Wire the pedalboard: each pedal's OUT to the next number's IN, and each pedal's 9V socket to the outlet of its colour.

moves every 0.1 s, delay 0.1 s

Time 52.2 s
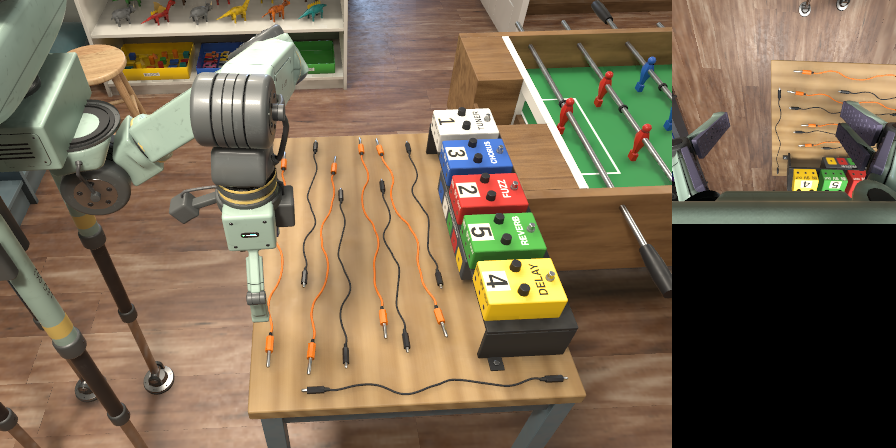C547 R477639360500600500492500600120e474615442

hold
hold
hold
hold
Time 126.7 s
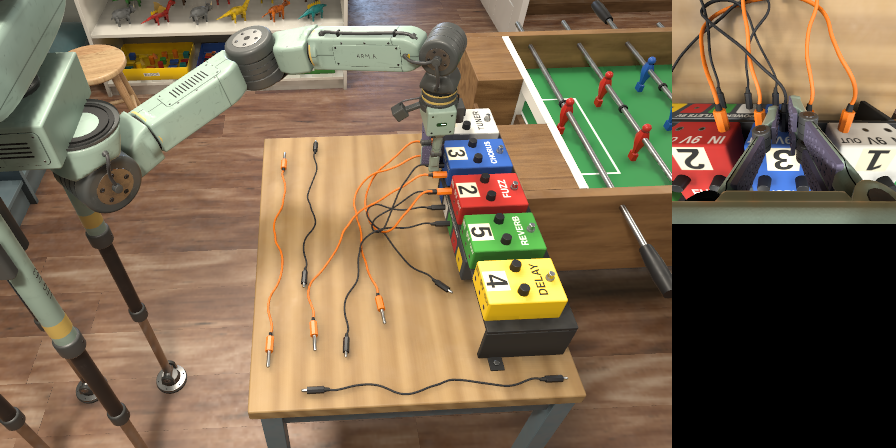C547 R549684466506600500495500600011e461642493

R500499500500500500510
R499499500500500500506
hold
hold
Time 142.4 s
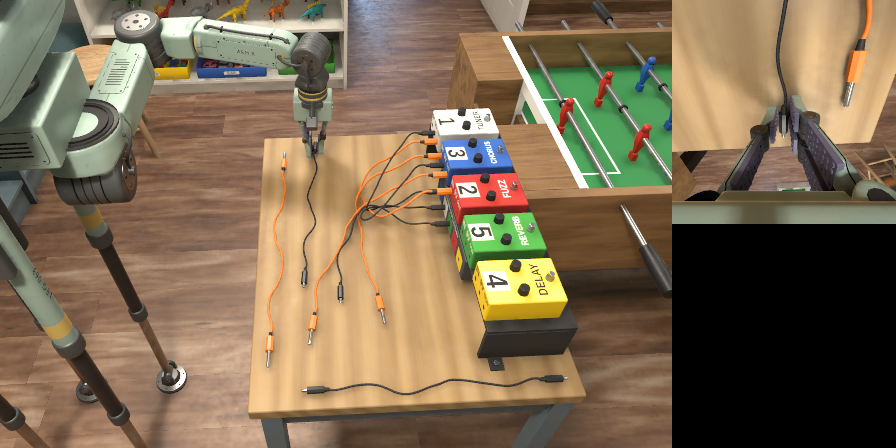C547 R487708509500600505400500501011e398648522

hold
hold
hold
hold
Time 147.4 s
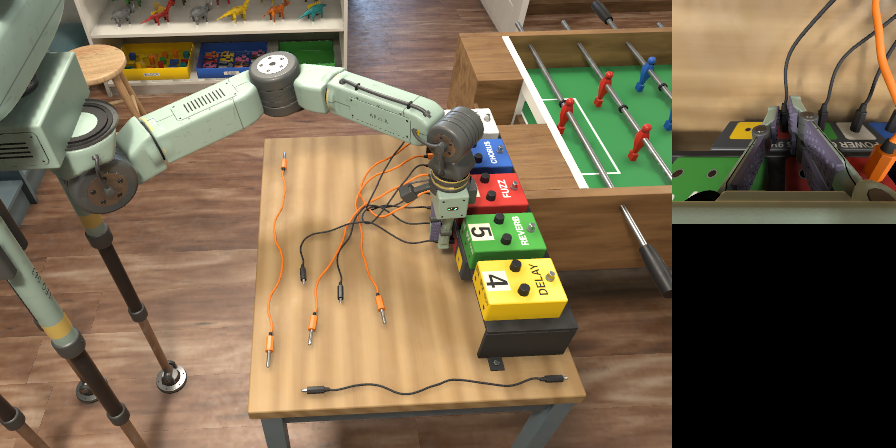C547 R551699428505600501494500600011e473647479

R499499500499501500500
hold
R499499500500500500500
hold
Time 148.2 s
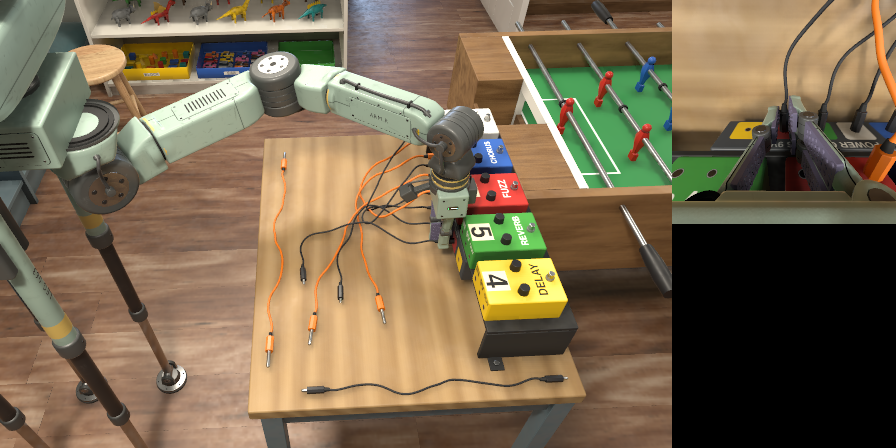C547 R550699428506600500495500600014e473647479

hold
R500497500
R498482500
R495463499e497480498
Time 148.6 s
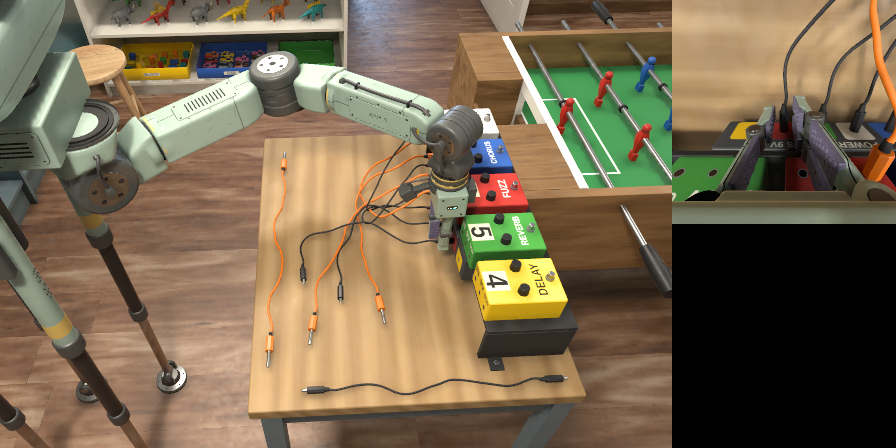C547 R550696429506600500495500600019e473646479

R490450496e496472496
R485448492500501501519e494472496
R478461483500507501500
R472477476500514500500
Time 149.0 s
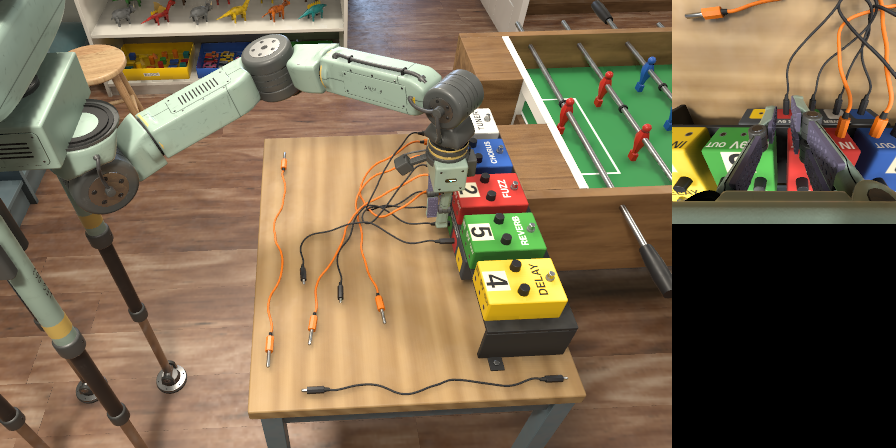C547 R545677426505600500496500600020e470635478

R471490474500522500500
R473497476500528501500
R476501477500531501500e500502501
R476502477500531500500e501502500
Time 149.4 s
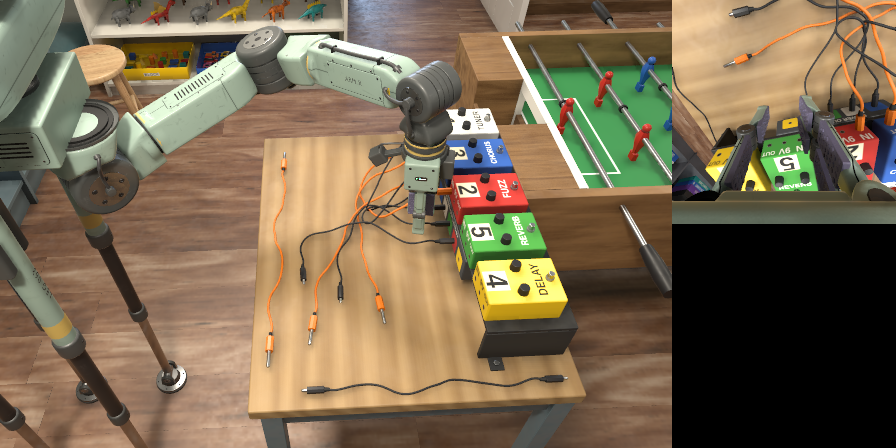C547 R533673415505600498531500595036e469635479

R477504478500530500500e502506500
R478508479500530501500e503509500
R481516482500531501500e504515501
R486524487499531501500e504518502
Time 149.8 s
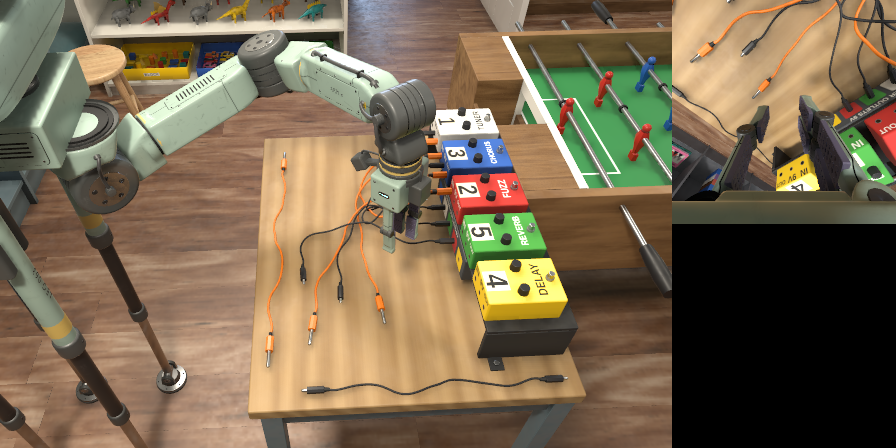C547 R523677405504600497574499567036e471639479

R491530492499531501500
R496532496500530500500
R499533498500530500500
R500533500500527500500e502520502
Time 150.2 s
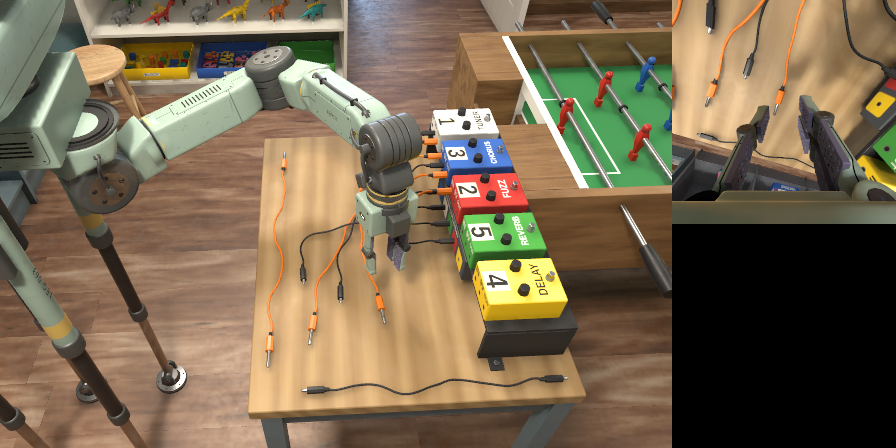C547 R520690403501600495596500527036e472649480

R500530500500516500500e500515503
R500525500
R500514500
R500505501500500500500
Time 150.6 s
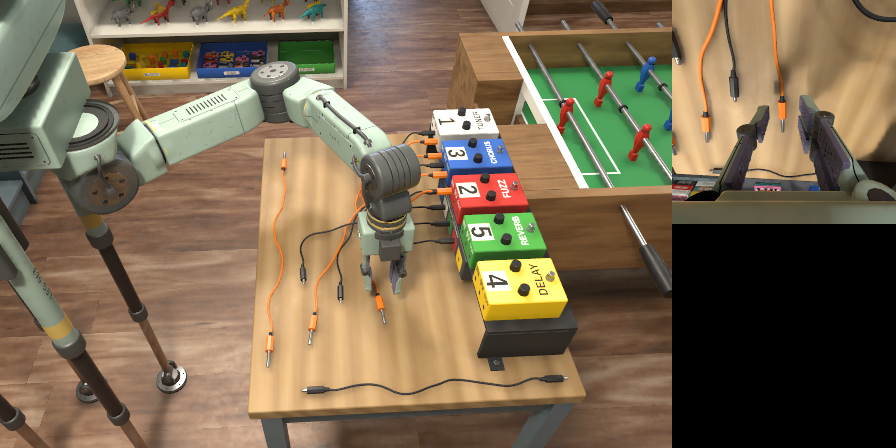C547 R520700403501600495599500513036e472654481

hold
hold
R499511498500500500487
R498521497
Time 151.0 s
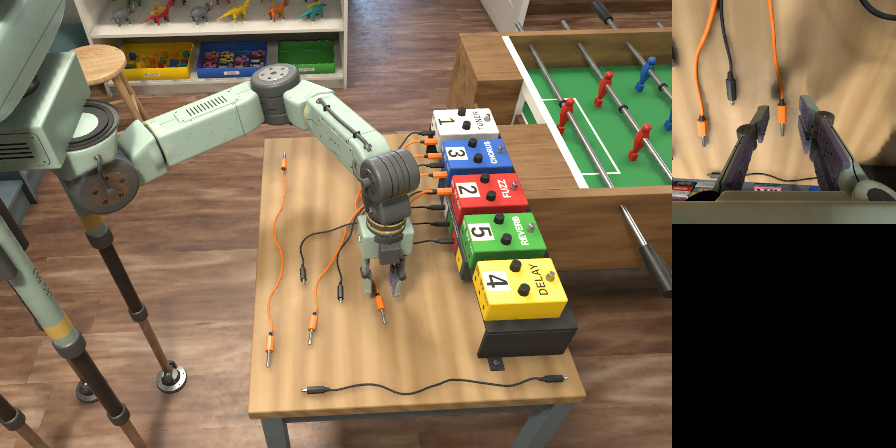C547 R520701403501600495599500513036e472656481

R499519498
R499512499
R500505500
hold
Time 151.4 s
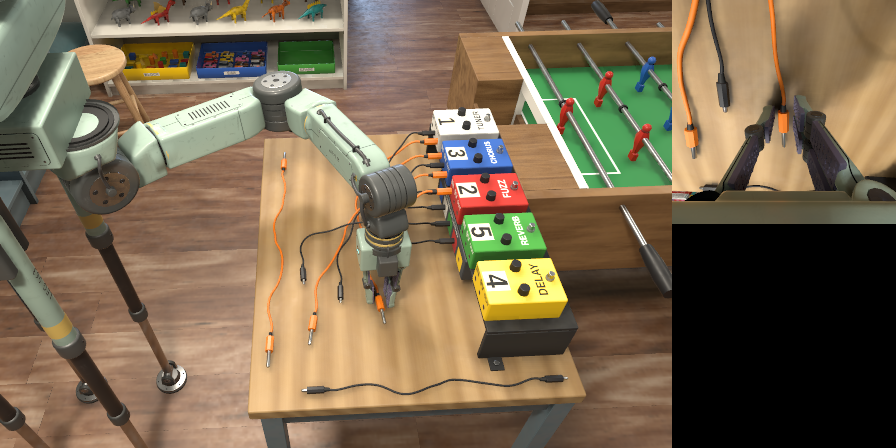C547 R519708402500600495599500513023e472659481

hold
R500500500500500500477
hold
hold
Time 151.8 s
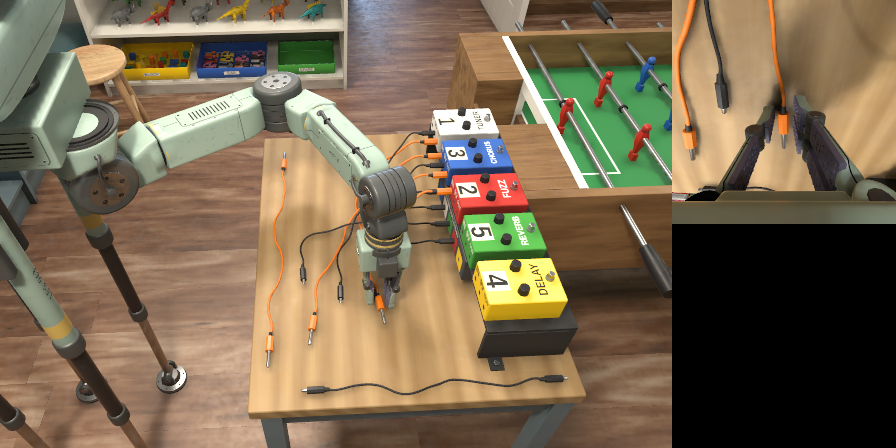C547 R520708402500600495599500513014e472659481

hold
hold
hold
hold
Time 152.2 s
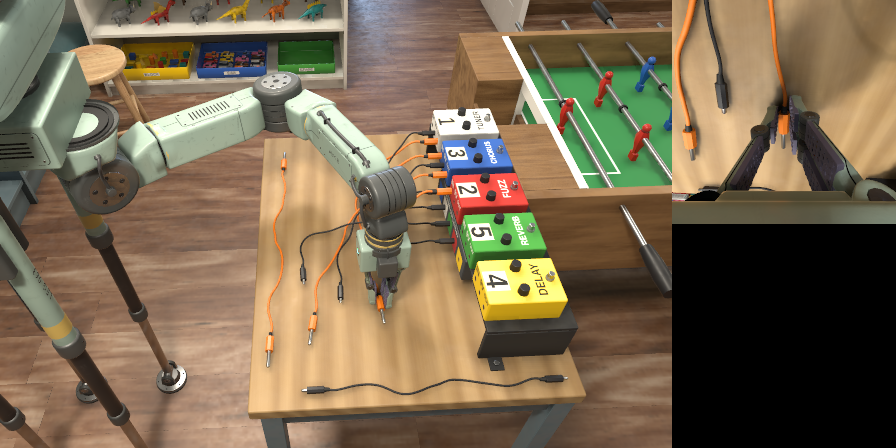C547 R520708402500600495599500513013e472659481

hold
R500482500500497500500e499489501
R500465500500493500500e500479498
R500459500500483500500e499475498
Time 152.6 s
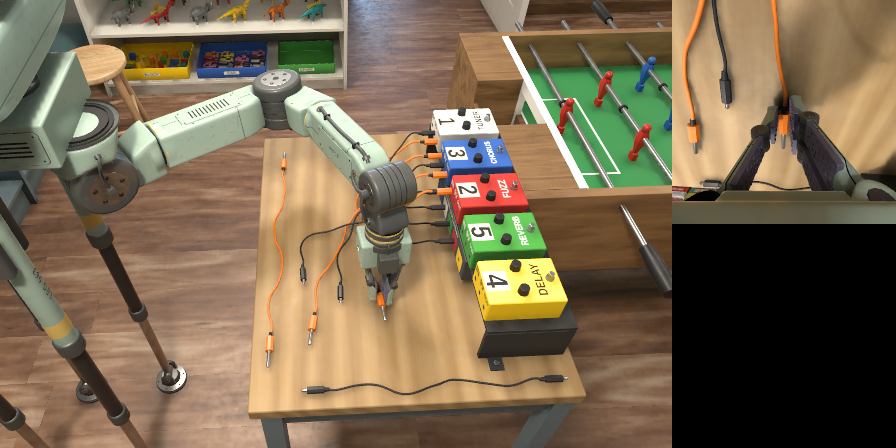C547 R520701402501600495598500518013e472654481

R500463500500474500500e499477497
R500462501500469500500e498475497
R500463501500469500500e498476496
R504464505500469500500e496475497
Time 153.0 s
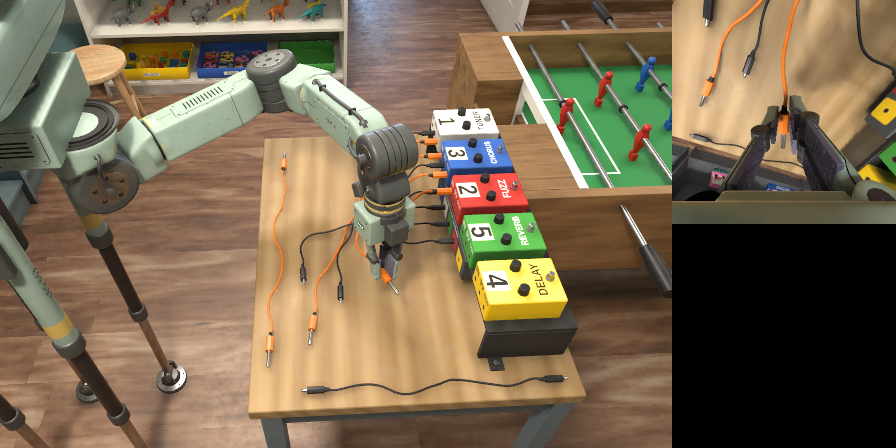C547 R520685402503600495582500557013e471644480

R508468512500468501500
R512476520500469501500
R516484526500469500500
R518493530500469500500e492492508
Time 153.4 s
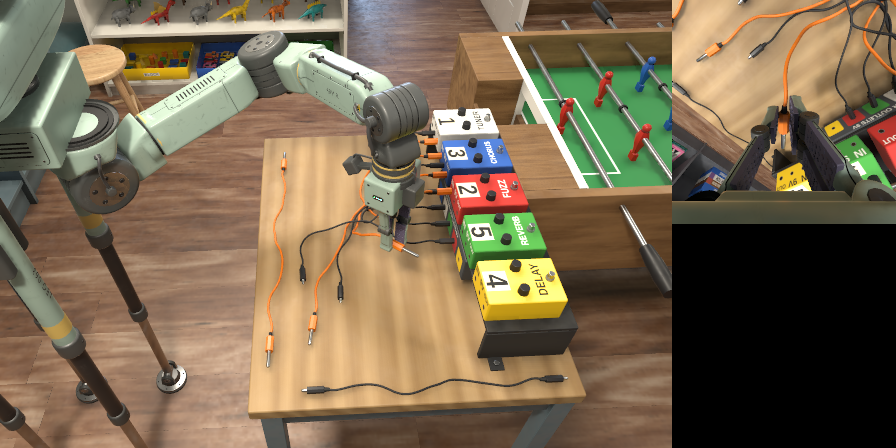C547 R526673412505600497542500591013e469637481

R520498532500468500500e491492509
R520501531501470500500e493493506
R520502532501471499500
R522510533500480499500
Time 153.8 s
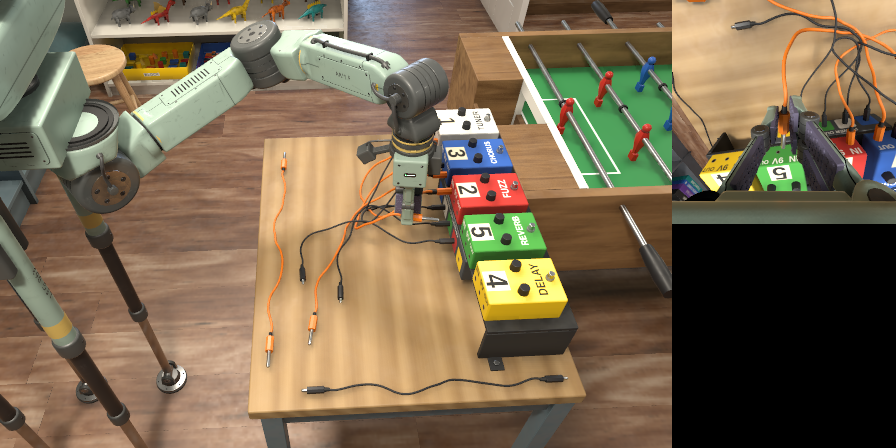C547 R533674424505600500504500600013e466634484

R523519532500490500500
R517525520
R509523507
R502514500
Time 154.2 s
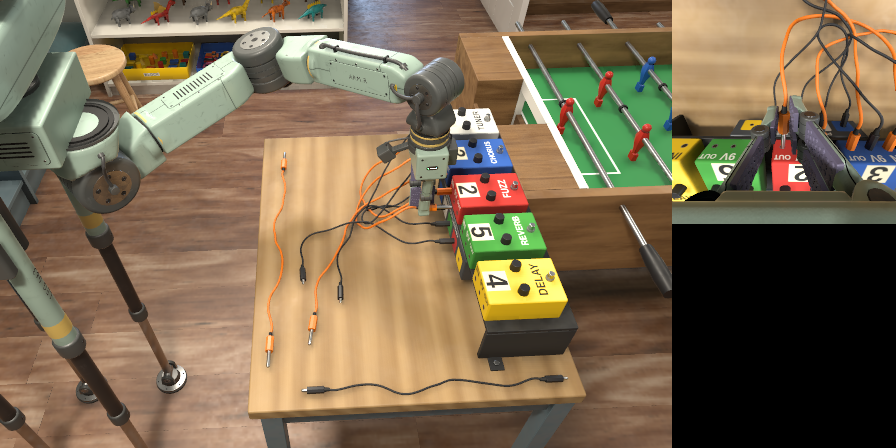C547 R540683433505600500494500600013e466640486

R500505499
hold
hold
hold
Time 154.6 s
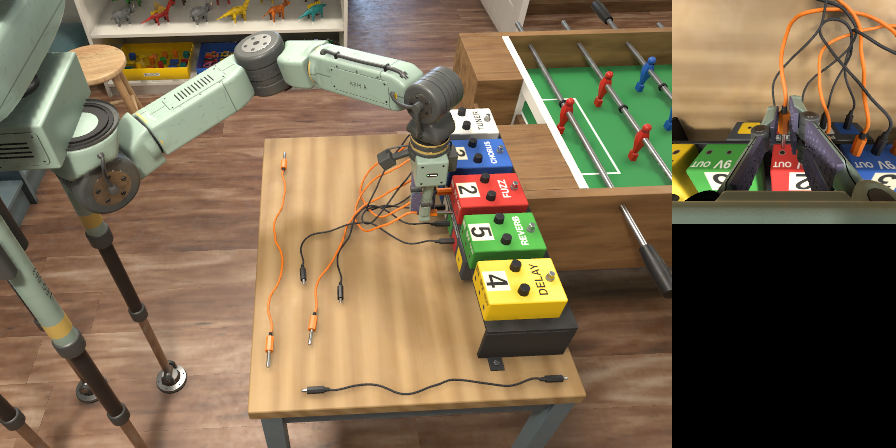C547 R540684433505600500495500600013e466641486

R502500499
R504500498
R504500499
R504500500e500496498
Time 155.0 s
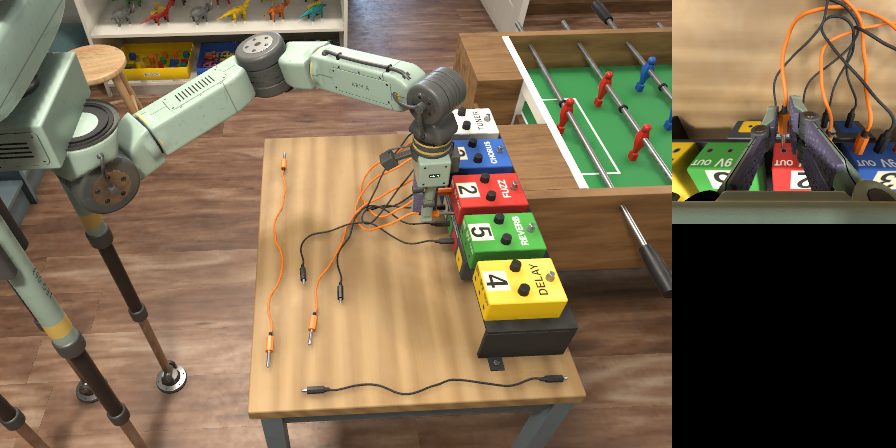C547 R542684432505600500495500600013e467641485

R507500501
R510500501
R512501500
R514500500500500499500
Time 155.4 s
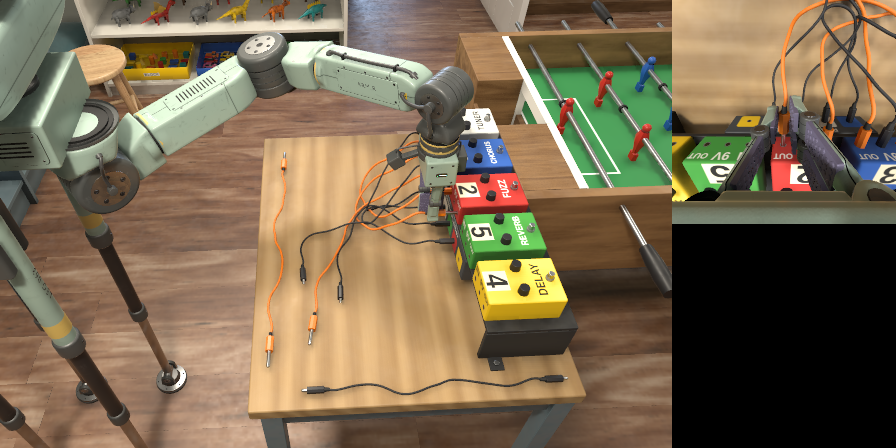C547 R546684433505600500495500600013e469640482

R515500500
R515500500500500498500
R515500500500500496500
R512500500500500495500
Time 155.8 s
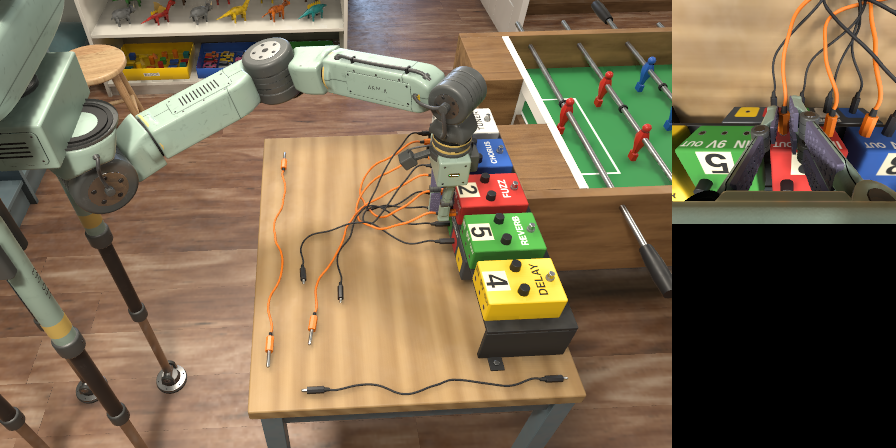C547 R550684433505600500494500600013e471641479

R510500500
R509500500500501496500
hold
hold
